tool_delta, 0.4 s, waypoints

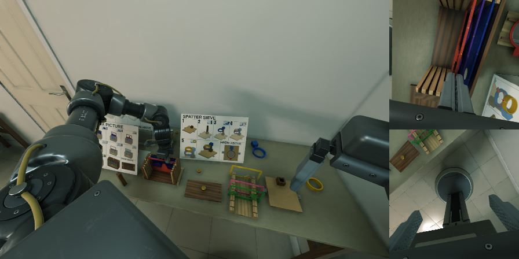R 210 209 82, 0 100 0, 81 0 -58, 110. L -148 637 490, -1 100 0, 21 0 98, 1. Base. Head 36 40. Camera 776, 0 65 76, 100 0 0

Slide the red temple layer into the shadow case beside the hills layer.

R499500500 L500499507500499500499 B500500500
